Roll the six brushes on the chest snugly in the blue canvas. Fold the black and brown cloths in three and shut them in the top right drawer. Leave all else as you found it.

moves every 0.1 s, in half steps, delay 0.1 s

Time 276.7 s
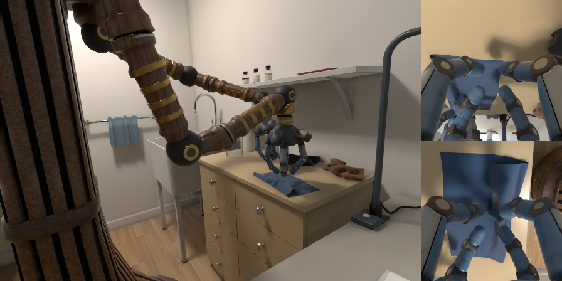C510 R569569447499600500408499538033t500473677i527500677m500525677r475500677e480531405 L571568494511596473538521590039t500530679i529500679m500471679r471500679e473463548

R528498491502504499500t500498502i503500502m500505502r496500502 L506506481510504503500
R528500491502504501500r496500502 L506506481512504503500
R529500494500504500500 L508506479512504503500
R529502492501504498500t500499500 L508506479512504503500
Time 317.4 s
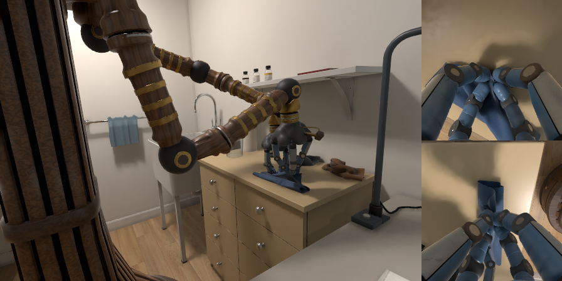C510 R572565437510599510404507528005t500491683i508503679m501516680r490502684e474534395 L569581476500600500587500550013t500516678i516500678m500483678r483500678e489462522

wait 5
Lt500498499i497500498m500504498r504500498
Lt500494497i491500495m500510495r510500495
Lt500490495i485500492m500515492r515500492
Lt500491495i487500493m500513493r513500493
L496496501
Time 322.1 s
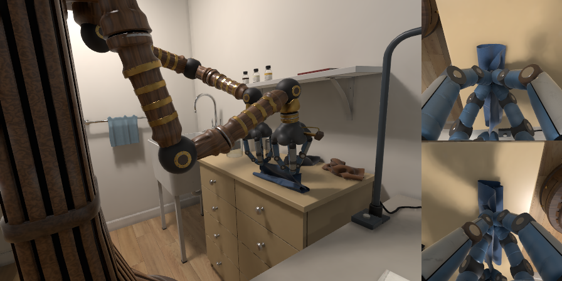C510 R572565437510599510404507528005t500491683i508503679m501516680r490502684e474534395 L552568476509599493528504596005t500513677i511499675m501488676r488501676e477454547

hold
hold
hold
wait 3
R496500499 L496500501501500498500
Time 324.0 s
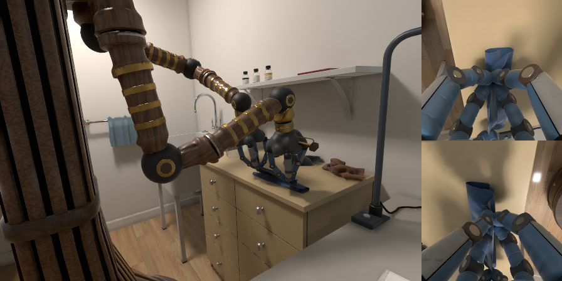C510 R567571435516597519405510529005t500492683i508503679m501516680r490502684e464537385 L547572474522598502526492596005t500513677i510499675m501488676r488500676e477454547

R493508496504502493500 L490510499505498491500
R493508496504500493500 L489510501504498493500
R493508496504500493500 L491510502504500493500
R493508496503502490500 L491510502505500491500
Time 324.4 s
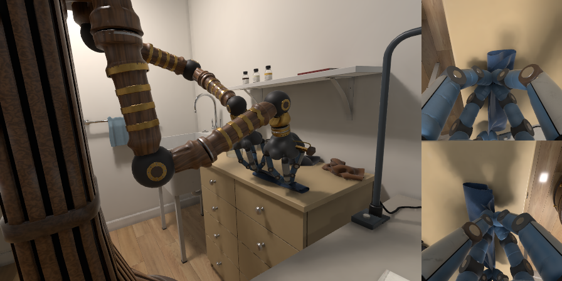C510 R566573434521595522406514530005t500492683i508503679m501516680r490502684e460538380 L545574474528596505525487596005t500513677i510499675m501488676r488500676e476457547

R493510496503502490500 L492510500505498491500
R495510496504500493500 L492508500506498493500
R495510496504500495500 L492510500504500493500
R497508495504500495500 L493510502504500493500
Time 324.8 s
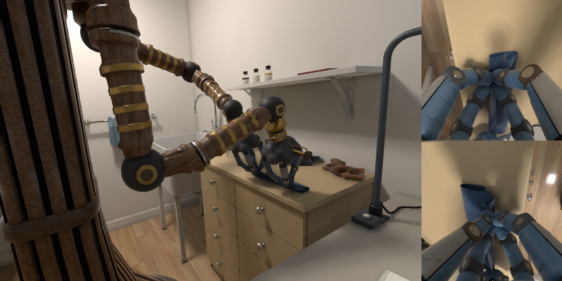C510 R565575434526594524407518531005t500492683i508503679m501516680r490502684e455538376 L544577473534594509524482596005t500513677i510499675m501488676r488500676e476459546

R497508497502500494500 L493508502504498495500
R497506497502502494500 L495504503503498497500
L495504503503500497500
hold
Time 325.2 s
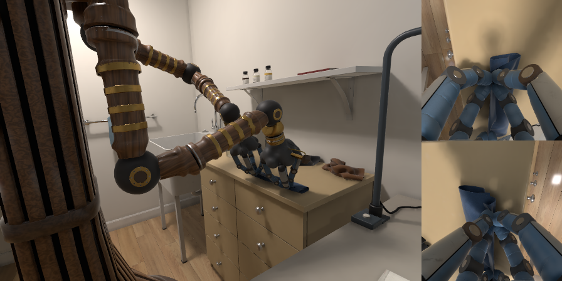C510 R565576434529592525407520532005t500492683i508503679m501516680r490502684e453538374 L544578474536593511523480595005t500512677i510499675m501487676r488500676e476461545

R499500498
hold
hold
hold
hold
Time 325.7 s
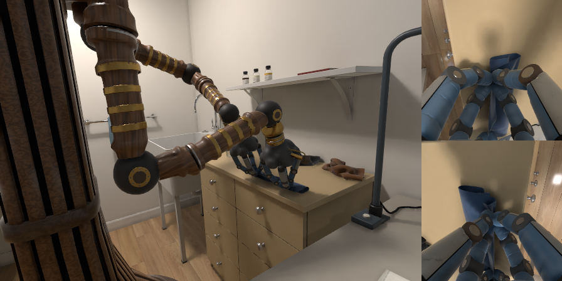C510 R565577434529592525407520532005t500492683i508503679m501516680r490502684e453538374 L544578474536592511523480595005t500513677i510499675m501487676r488500676e476461545

hold
hold
hold
hold
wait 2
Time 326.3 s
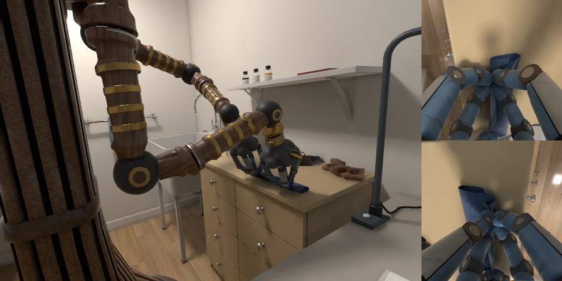C510 R565577434529592525407520532005t500492683i508503679m501516680r490502684e453538374 L544578474536592511523480595005t500513677i510499675m501487676r488500676e476461545

hold
hold
hold
hold
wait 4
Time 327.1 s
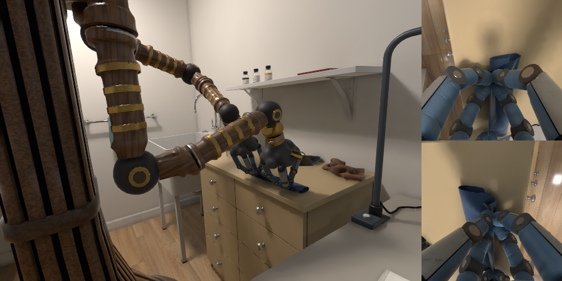C510 R565577434529592525407520532005t500492683i508503679m501516680r490502684e453538374 L544578474536592511523480595005t500513677i510499675m501487676r488500676e476461545

hold
hold
R499500498 L498500501
R499502498499500498500 L498502501502500501500
R499504498497500497500 L496502501
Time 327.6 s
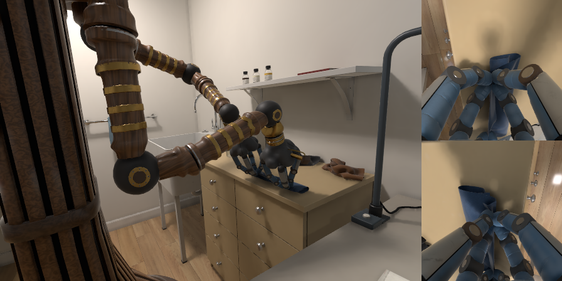C510 R565577434529592525408521532005t500492683i508503679m501516680r490502684e453538373 L544578474536592512523479595005t500513677i510499675m501487676r488500676e476461545

R499504498 L496502501503500503500
R499504498496500499500 L495504503
R499504498496500499500
R500502500497500497500 L497502503504500501500
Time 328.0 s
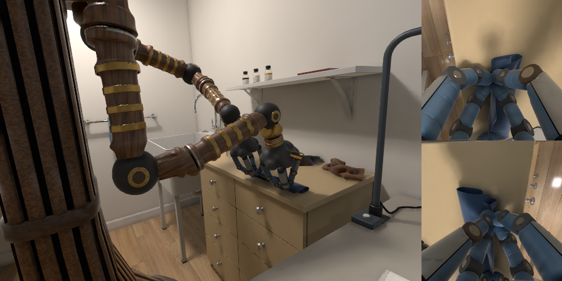C510 R565578434530593523408522531005t500492683i508503679m501516680r490502684e452538373 L544579473535593513523478595005t500513677i510499675m501487676r488500676e477461544

R498502499 L497502503
R499504498496500499500 L497504503
L497502503502500501500
R498500499
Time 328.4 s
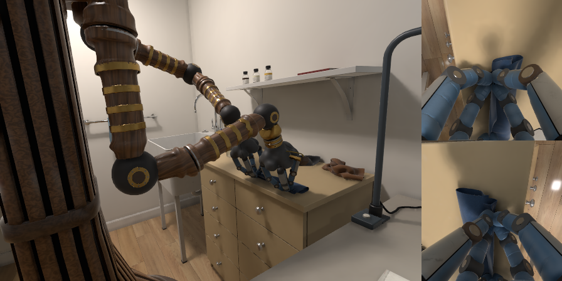C510 R565579434531593521408523531005t500492683i508503679m501516680r490502684e452538373 L544580473535593514523477594006t500513677i510499675m501487676r488500676e477462543

R499500498 L497500503
R499500498 L495500503502498501500
Le506496493
hold
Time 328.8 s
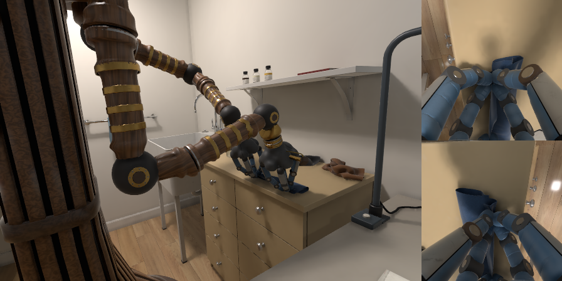C510 R565579434531593521408523531005t500492683i508503679m501516680r490502684e452538373 L544580473534593515523476594006t500513677i510499675m501487676r488500676e478461542

hold
Rm499486493 L496498501499500502500r512500493
R499498496498500501500t500507496i496497496m499492495r512498494 L496498501499500504500t500498498i497501497m499506496r506500496
R499498496497500503500t500492498i509497499m499503498r495498497 L496498501499500504500t500508500i508501501m499494500r494500500
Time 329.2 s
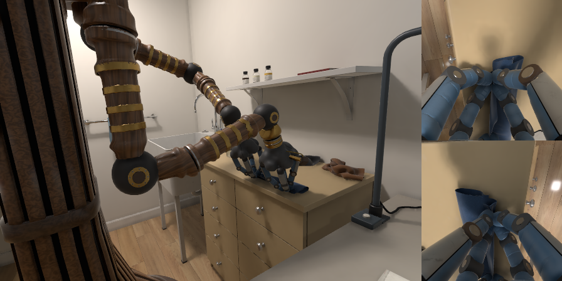C510 R565579433530593521408523531006t500491683i508503679m501516680r490502684e452538373 L543580473533593515523477595007t500513677i511499675m500487676r487500676e478461542

R499500498496500505500t500485496i520497501m499511499r484498496 L494498500497500503500t500514502i516501503m499486502r486500502
R497500497496500505500t500483496i518498500m500512499r482498495 L494496498496500505500t500514503i518501505m500485503r484500504
R496498499497500503500t500486499i513499501 L495496496i512500504m500489503r489500503
R498496499497500503500t500493499 L495496496499502504500i505500501m500496501
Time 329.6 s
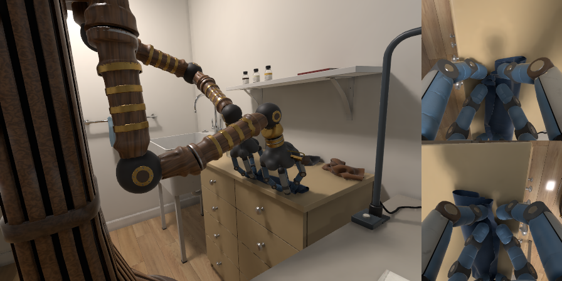C510 R565580433527595519407521530035t500473679i526500679m500527678r474500678e454538375 L542580473530594513524479595036t500528679i527500679m500473679r473500679e478460542

R498498499499500504500t500498500m500501501r497500501 L495498496499502504500i501500500
R496498499499500504500 L495498496496500505500
R496498499497500503500
R498498499497500503500r501500500 L496496499497500503500t500499500
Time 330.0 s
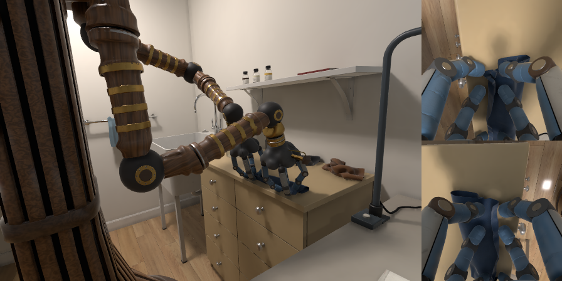C510 R565580432525595517406519530036t500472679i527500679m500528679r472500679e456538377 L542580472527595511525482595036t500528679i528500679m500472679r472500679e478460543

R498498501499500504500
R496498499499500504500 L498498499499500502500
R496500499497500503500 L496500499499500504500
R494500498497500503500 L494500498496500505500
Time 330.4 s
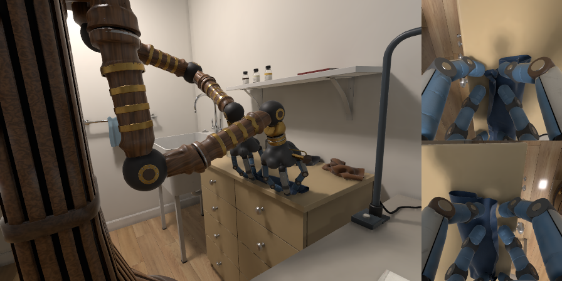C510 R564580432522596516406517530036t500472679i527500679m500528679r472500679e457538378 L541580472525596510525483595035t500527679i528500679m500472679r472500679e478460543

R492498498496500505500 L494500498496500505500
R490498497496500507500 L490500497496500505500
R490500497496500507500 L489500495496500507500
R489500495496500507500 L489498495496500507500
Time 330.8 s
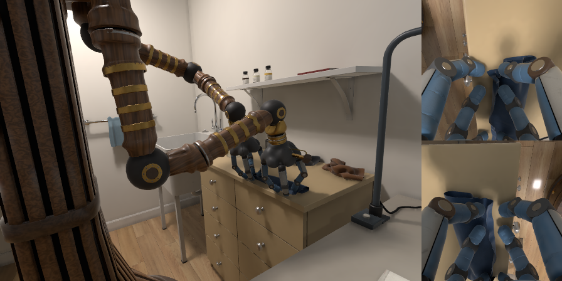C510 R563580432517598513405513529036t500472679i527500679m500528679r473500679e458538380 L540580471521598507526487596035t500527679i528500679m500472679r472500679e478460543

R488498492496498507500 L487498494496500507500
R486498492496498505500 L483498493496500507500
R483498493498500506500 L481498492498502506500
R479498492498500506500 L480498490499500504500
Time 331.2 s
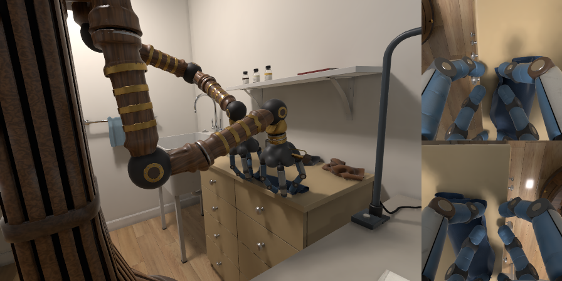C510 R559580430512599511405509529036t500472679i527500679m500528679r473500679e459538380 L536580469515599505527491596035t500527679i528500679m500472679r472500679e477460543

R480496490496500505500 L482498491497500503500e502498499
R484494491 L485494494
R489488495 L489488495499500502500
R490482497 L490482497
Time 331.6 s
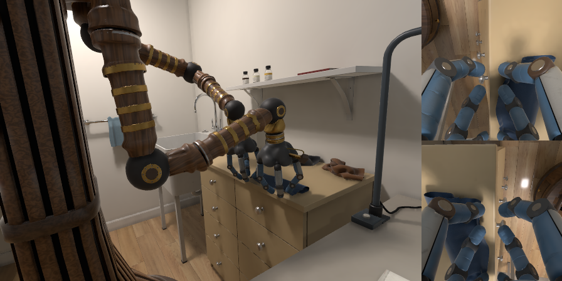C510 R556578428511599510404508528036t500472679i527500679m500528679r473500679e458538379 L534578467514599504527493596035t500527679i528500679m500472679r472500679e478459544

R492476498 L492476498
R496476499 L496476499
R500478500 L498478499
R501480502 L501480502
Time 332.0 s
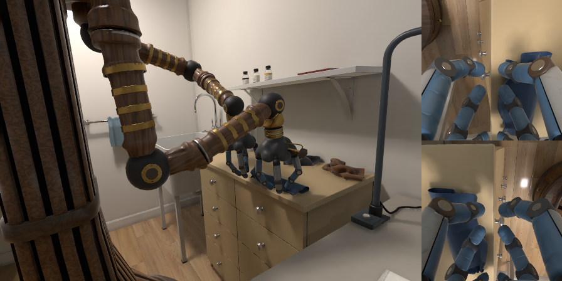C510 R556574428511599510404507528036t500472679i527500679m500528679r473500679e458538380 L533574467514599504527493596035t500527679i528500679m500472679r472500679e477457545

R505482506 L505482504
R507484506 L507484504
R507484504 L507486506
R507486504 L507486506
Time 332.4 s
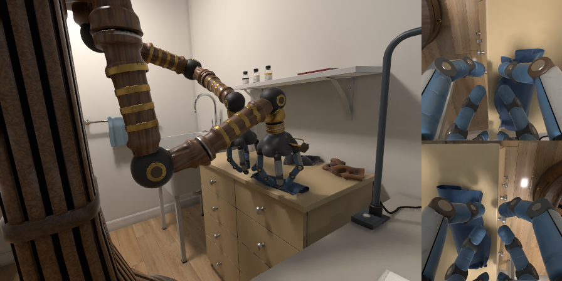C510 R558571429510599510404507528036t500472679i527500679m500528679r473500679e461538382 L535571468514599504527493596035t500527679i528500679m500472679r472500679e478455546

R507488504 L507488504
R505492504 L505492504
R503494503 L503494503
R501496502
